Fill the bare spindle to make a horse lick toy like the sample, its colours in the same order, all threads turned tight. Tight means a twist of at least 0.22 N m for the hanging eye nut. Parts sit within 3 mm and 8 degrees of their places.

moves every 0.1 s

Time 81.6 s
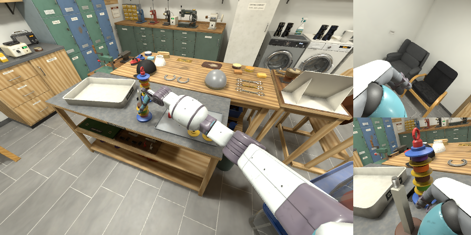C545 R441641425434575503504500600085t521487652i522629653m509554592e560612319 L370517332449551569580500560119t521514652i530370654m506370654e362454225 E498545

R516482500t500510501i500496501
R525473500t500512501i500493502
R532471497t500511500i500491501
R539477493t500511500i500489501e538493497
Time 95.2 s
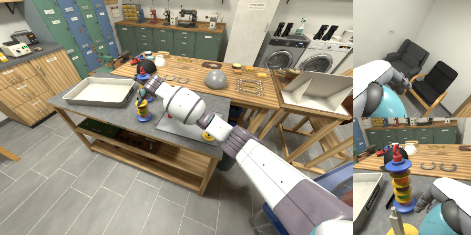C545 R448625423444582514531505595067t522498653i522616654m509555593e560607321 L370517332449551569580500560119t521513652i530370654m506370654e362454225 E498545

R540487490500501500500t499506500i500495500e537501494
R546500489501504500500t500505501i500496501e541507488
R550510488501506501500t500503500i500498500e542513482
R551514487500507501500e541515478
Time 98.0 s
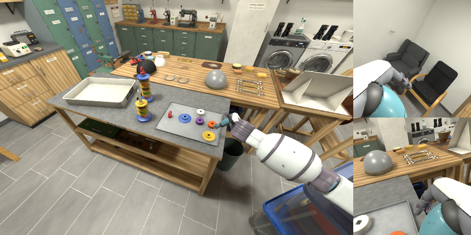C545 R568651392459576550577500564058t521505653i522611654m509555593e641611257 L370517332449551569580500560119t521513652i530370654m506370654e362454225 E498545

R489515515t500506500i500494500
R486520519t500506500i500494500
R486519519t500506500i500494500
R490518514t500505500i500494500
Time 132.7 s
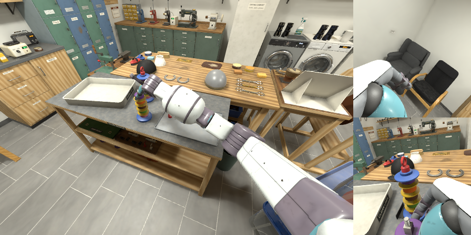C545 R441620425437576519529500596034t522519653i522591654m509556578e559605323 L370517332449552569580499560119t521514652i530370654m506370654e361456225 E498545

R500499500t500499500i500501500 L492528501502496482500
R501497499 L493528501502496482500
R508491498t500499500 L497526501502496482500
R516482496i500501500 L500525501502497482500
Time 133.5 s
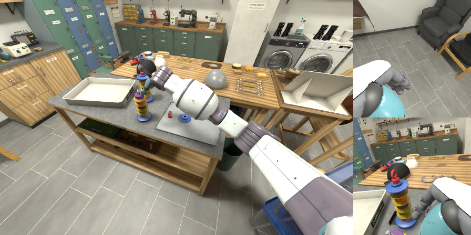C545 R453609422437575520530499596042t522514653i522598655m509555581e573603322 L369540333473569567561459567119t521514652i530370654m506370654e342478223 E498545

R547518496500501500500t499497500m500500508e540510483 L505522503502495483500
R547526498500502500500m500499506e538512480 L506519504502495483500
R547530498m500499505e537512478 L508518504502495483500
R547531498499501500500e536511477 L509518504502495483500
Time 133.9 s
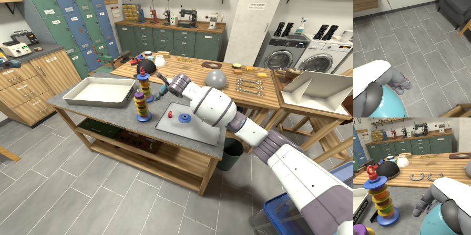C545 R476618420438576521532499595051t521509653i522606655m509554591e589607314 L373550334488572568541441570119t521514652i530370654m506370654e335491223 E498545

R546531498500502501500m500500502e535509476 L509516504502494483500
R546530498 L509515505502494483500
R546531497500502500500 L510515506502495483500
R546530498 L510513507502495483500
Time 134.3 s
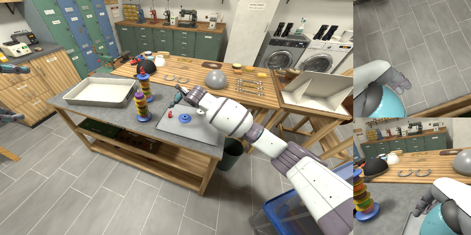C545 R496631419438575523534499594051t521509653i522606655m509554593e604611303 L377557336501572570519431570119t521514652i530370654m506370654e330503223 E498545

R546530498500502500500e530503476 L510511507502494483500
R546530498e529500477 L511511507502494483500
R545530498500502500500e526501477 L511510507502494483500
R542527498e522501479 L511508508502493483500
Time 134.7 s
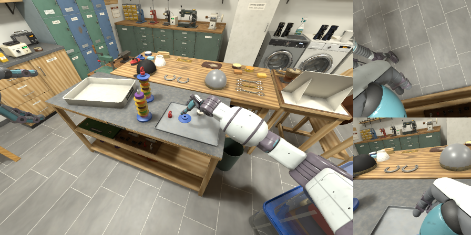C545 R516644418439575525537499593051t521509653i522606655m509554593e615612293 L382562340512568572494428569119t521514652i530370654m506370654e326516223 E498545

R532522498e517500484 L511507509502493484500
R522514499500501500500e511499490 L511506509501494484500
R511508499 L510505509501494483500
L509505510501493483500
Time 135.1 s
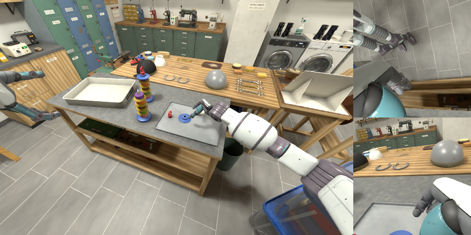C545 R526651417439575526538499593051t521509653i522606655m509554593e621612288 L388564343520563575470431566119t521514652i530370654m506370654e324526223 E498545

L509504511501493483500
L509502511501493484500
L509501511501493484500
L508501511501493484500
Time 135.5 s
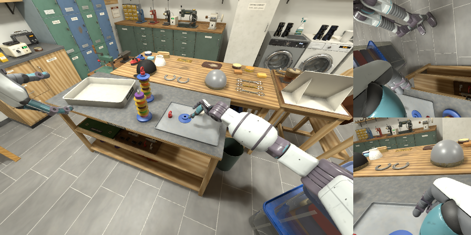C545 R526651417439575526538499592051t521509653i522606655m509554593e621612288 L392565348526557578447441561119t521514652i530370654m506370654e324535223 E498545

L507501512500493483500
L506500513500493483500
L506499513500492484500
L505500513500492484500
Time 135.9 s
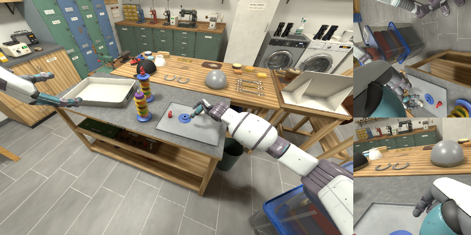C545 R526651417439575526538499592051t521509653i522606655m509554593e621612288 L395564354530550581428457554119t521514652i530370654m506370654e324542224 E498545

L504499513500492484500
L503499514499492484500
L503499514499493484500
L503498514499493484500e500501500
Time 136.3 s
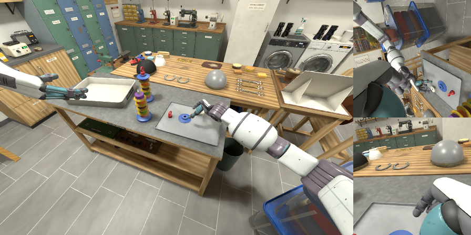C545 R526651417439575525538499593051t521509653i522606655m509554593e621612288 L397564359532545583415474546119t521514652i530370654m506370654e324546224 E498545

L502499514498493484500e500494500
L500499515498492484500e500486500
L499500515498492484500e500483501
L498500515498492484500e500482502
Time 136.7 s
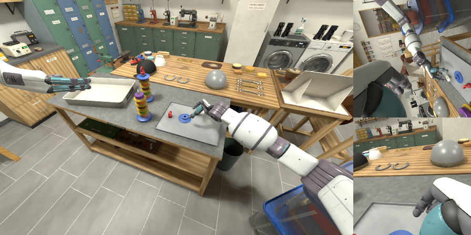C545 R526650417439575526538499592051t521509653i522606655m509554593e621612288 L397563366532540586406501535119t521514652i530370654m506370654e324540224 E498545

L498502516497493484500
L497501517497493484500
L497501518497492483500
L496504517496492483500
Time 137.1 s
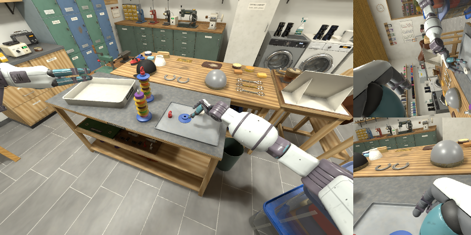C545 R526650417439575526538499592051t521509653i522606655m509554593e621612287 L396563373532537587406525524119t521514652i530370654m506370654e324534227 E498545

L495504516496493484500
L495504515496493485500
L495506515496493485500
L495507516495493484500
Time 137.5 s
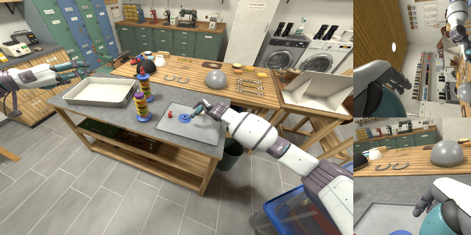C545 R526650417439575526538499592051t521509653i522606655m509554593e621612287 L395565379532536588412545513119t521514652i530370654m506370654e325531231 E498545

L495508516495493484500
L495508516495493485500
L495510516494493485500
L496511516494493484500
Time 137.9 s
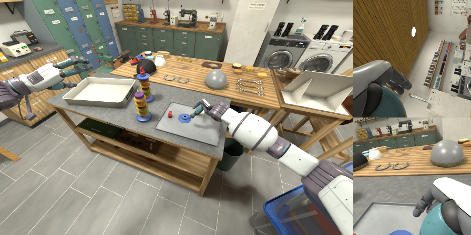C545 R526650417439575526538499592051t521509653i522606655m509554593e621612287 L393568386531537587424565500119t521514652i530370654m506370654e326530238 E498545

L496513516494493484500
L494513516494493486500
L489513517494491490500
L483511517494488494500
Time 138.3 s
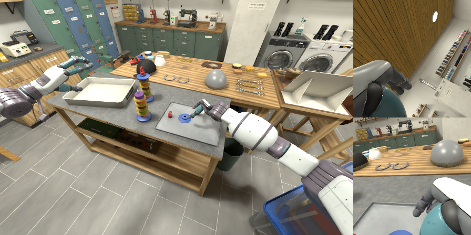C545 R526650417439575525538499592051t521509653i522606655m509554593e621612287 L389574394530540587442580484119t521514652i530370654m506370654e327530244 E498545

L477510516495485497500
L475508514496485500500
L483506508497490501500
L493502503
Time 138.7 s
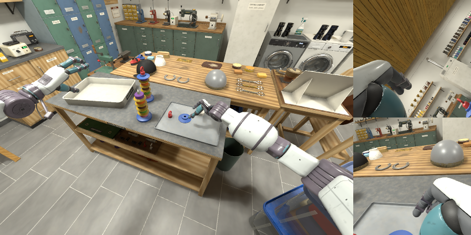C545 R526650417439575526538499592051t521509653i522606655m509554593e621612287 L381578400516545588448579469119t521514652i530370654m506370654e327532245 E498545

hold
hold
L487503505498493500500
L474508509496486500500
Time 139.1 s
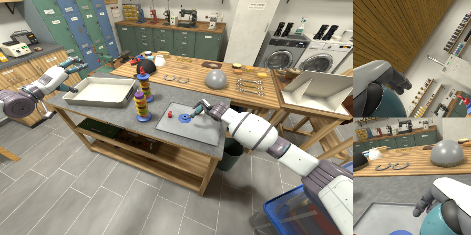C545 R526650417439575525538499593051t521509653i522606655m509554593e621612287 L379578400513545588448579467119t521514652i530370654m506370654e327533244 E498545

L469511509495484501500
L469511508495484501500
L468509506495484501500
L468510504495483501500
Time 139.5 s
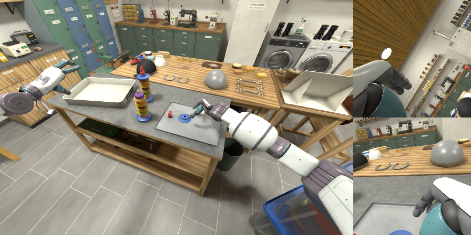C545 R526650417439575525538499592051t521509653i522606655m509554593e621612287 L363583405490553585459575449119t521514652i530370654m506370654e327533244 E498545

L468511502495483501500
L467511500494483501500
L467511497494483501500e502491504
L470511496495484500500e502492505
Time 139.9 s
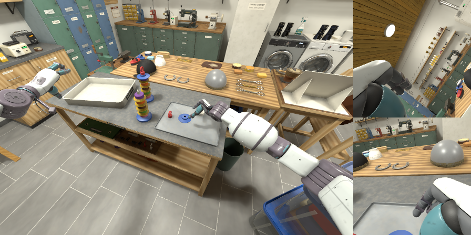C545 R526651417439575525538499593051t521509653i522606655m509554593e621612287 L349588405471559575473570434119t521514652i530370654m506370654e327530245 E498545

L483519499495488495500e503494510
L499528503495493490500
L511534506496497486500
L518533508496499484500
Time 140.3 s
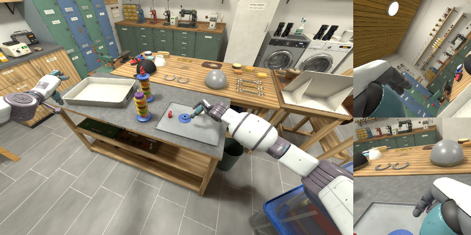C545 R526650417439575526538499592051t521509653i522606655m509554593e621612287 L347599405471568568490568427119t521514652i530370654m506370654e329528251 E498545

L522535508496500483500
L524534508496500483500e510497528
L525534507496500483500e514489533
L526532507496500483500e516488535
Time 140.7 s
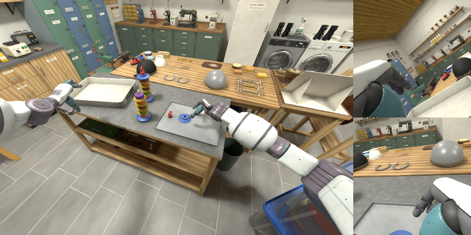C545 R526650417439575526538499592051t521509653i522606655m509554593e621612288 L356613408488576564505564424119t521514652i530370654m506370654e334527264 E498545

L528533507496501483500e516493533
L530531507496501483500e518495535
L531527508496500483500e519496534
L532529506495500483500e520499534
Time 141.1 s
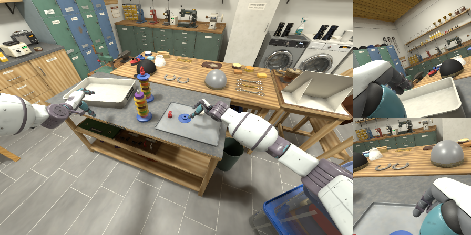C545 R526651417439575525538499592051t521509653i522606655m509554593e621612288 L371628411511581558521555419119t521514652i530370654m506370654e341525278 E498545

L534527506495500483500e521500533
L535525507495500484500e521501531
L537525506495500484500e518508527
L538524506495501483500e514514521
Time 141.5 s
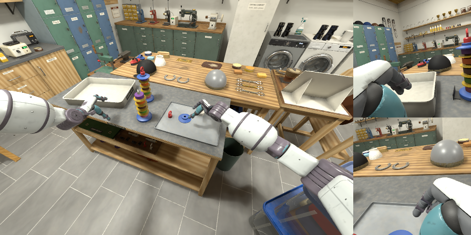C545 R526651417439575525538499592051t521509653i522606655m509554593e621612288 L387640413531580552533542416119t521514652i530370654m506370654e350527291 E498545

L538522505495501483500e516513522
L540520505495501483500e514515519
L542520504494500484500e510522514
L542520504494500484500e510522513
